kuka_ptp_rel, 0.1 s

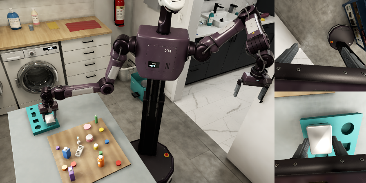R joints 5 16 66 76 3 -87 73, 247 -679 60, 1 -11 -99, 61 -79 9, 56. L joints 22 135 -16 120 -77 41 109, 309 450 452, 0 0 -100, 0 -100 0, 110. Torso joints 911. Base. Camera 1217 -49 1085, -80 -5 -60, -10 99 5

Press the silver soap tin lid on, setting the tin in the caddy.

R: PTP_REL {A1 0.24, A2 0.36, A3 -0.04, A4 -0.68, A5 0.00, A6 -0.28, A7 -0.02}
R: GRIP(46.4)
L: PTP_REL {A1 -0.03, A2 0.00, A3 0.06, A4 0.02, A5 -0.01, A6 0.01, A7 0.05}
